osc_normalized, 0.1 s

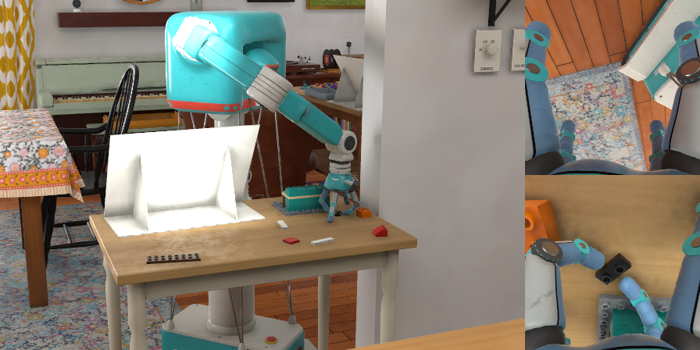R 443 -164 742, 0 -1 -100, -100 -8 0, 24, tips 0 -19 112, 92 0 112, 0 19 111, -96 0 108. L -131 349 475, 7 -3 -100, 97 -22 8, 126, tips 0 73 123, 73 0 123, 0 -73 123, -73 0 123. Base. Camera 1118 -2085 1339, -42 88 -23, 90 43 0

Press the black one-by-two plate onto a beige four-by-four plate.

[0.000, 0.000, 0.000, 0.000, 0.000, 0.000, 0.61, 0.000, 0.000, 0.000, 0.000, 0.000, 0.000, 0.000, 0.000, 0.000, 0.000, 0.000, 0.000, 0.000, 0.000, 0.000, 0.000, 0.000, 0.000, -1.00, 0.000, 0.000, 0.000, 0.000, 0.000, 0.000, 0.000, 0.000, 0.000, 0.000, 0.000, 0.000, 0.000, 0.000, 0.000]
